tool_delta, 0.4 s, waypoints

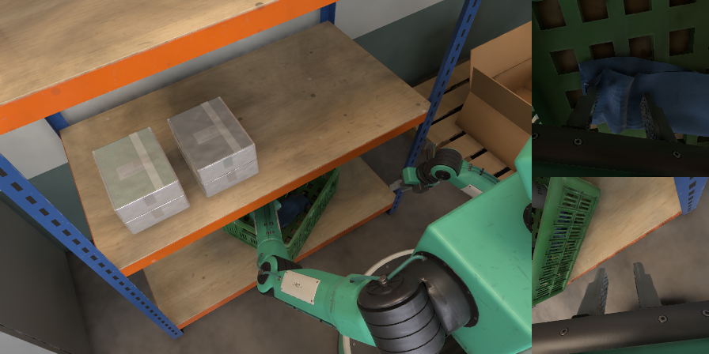R 357 1061 695, -40 89 24, 92 38 13, 31. L -85 1279 696, 2 100 2, 78 -3 63, 50. Camera 1412, -6 81 58, 100 7 0

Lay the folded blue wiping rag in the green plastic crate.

R500500500 L501496500500500500518
